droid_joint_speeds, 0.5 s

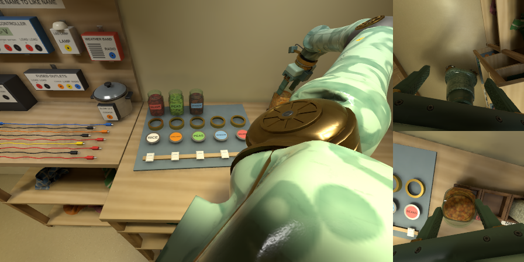R joints 61 111 -96 49 154 -74 -20, 89 -831 183, 18 -9 -98, -53 -85 -1, 65. L joints 62 -23 21 65 40 -164 66, 569 148 186, -3 0 -100, 0 -100 0, 110. Torso joints 400. Base. Head -59 45. Camera 87 -72 580, 36 -61 -70, -86 -51 0

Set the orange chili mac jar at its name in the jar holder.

[0.14, 0.01, -0.07, -0.06, -0.03, -0.07, -0.05, 0.51, 0.00, -0.01, 0.01, 0.01, 0.00, -0.01, 0.00, 0.00, -0.001, 0.000, 0.000, 0.000, 0.00, 0.00]
